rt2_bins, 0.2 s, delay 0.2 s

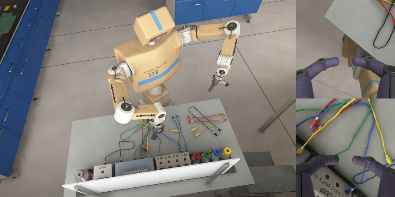R 365 -245 112, 4 -9 -100, -27 96 -10, 22, tips 0 -20 130, 0 19 131. L 338 295 171, -13 -3 -99, 24 -97 0, 21, tips 0 19 130, 0 -19 131. Base. Camera 789 -501 1312, -49 27 -83, 58 81 -9

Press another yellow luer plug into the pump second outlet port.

0 129 163 123 138 122 171 209 128 128 128 128 128 128 128 128 128 128 128 128 211 128 128 128 128 128 128 128 128 128
